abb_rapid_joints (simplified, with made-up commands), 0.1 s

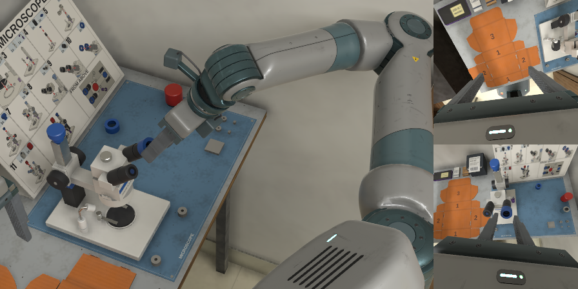R joints 87 73 -71 136 78 -79 67, 532 -318 1059, 50 16 -85, 0 -98 -19, 44. L joints 98 18 -78 94 -82 104 -102, 588 32 1092, 0 0 -100, 0 -100 0, 128. Torso joints 692. Base. Camera 31 258 1969, 35 -54 -77, -84 -55 0
T_ROB_R: MoveAbsJ [86.5,72.7,-71.1,135.9,77.9,-79.2,67.0], v10, fine, tool0;
T_ROB_R: g_MoveTo 43.9;
T_ROB_L: MoveAbsJ [97.6,18.4,-78.0,94.2,-81.7,103.7,-102.5], v10, fine, tool0;
T_ROB_L: g_MoveTo 128.0;
Set_torso [691.8];
Set_base [0.0,0.0,0.0];

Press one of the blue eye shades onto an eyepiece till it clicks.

T_ROB_R: MoveAbsJ [86.6,72.8,-71.0,136.1,78.2,-79.3,67.1], v20, fine, tool0;
T_ROB_L: MoveAbsJ [97.5,18.4,-78.0,94.1,-81.7,103.7,-102.5], v10, fine, tool0;
